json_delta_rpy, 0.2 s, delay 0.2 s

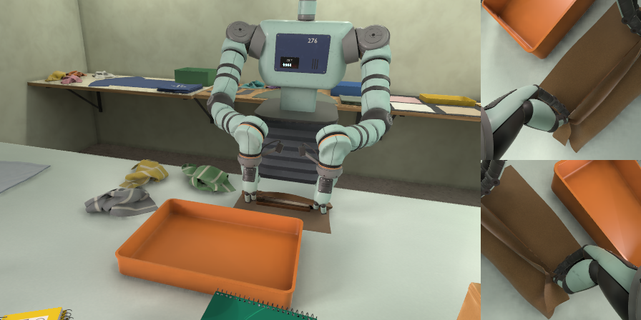R 469 -73 33, -61 -1 -79, 79 0 -61, 0, tips 12 39 102, 17 48 105, 4 46 104. L 468 115 31, -61 0 -79, -79 0 61, 0, tips 11 -39 102, 18 -45 105, 1 -44 105. Base. Camera 1283 77 470, -90 -22 -37, -25 97 3

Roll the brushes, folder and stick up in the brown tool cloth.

{"right": {"position": {"x": 1.3, "y": -0.6, "z": -1.8}, "rotation": {"roll": -0.3, "pitch": 0.5, "yaw": 0.0}}, "left": {"position": {"x": 2.0, "y": -0.1, "z": -3.0}, "rotation": {"roll": 0.0, "pitch": 0.5, "yaw": 0.0}}}
